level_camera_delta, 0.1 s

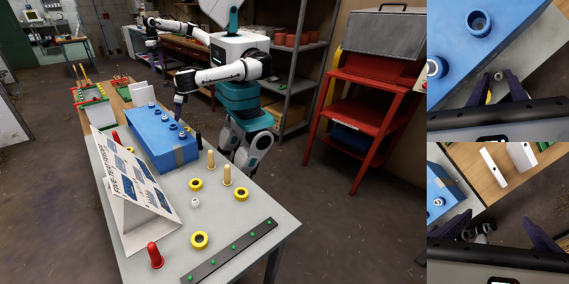R -381 367 1410, 0 100 0, 17 0 99, 128. L -242 589 1090, -26 97 0, 2 0 100, 42. Base. Camera 643, -3 57 82, 100 4 0

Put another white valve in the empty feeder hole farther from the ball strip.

R500500500 L500507500500500500500 B500500500
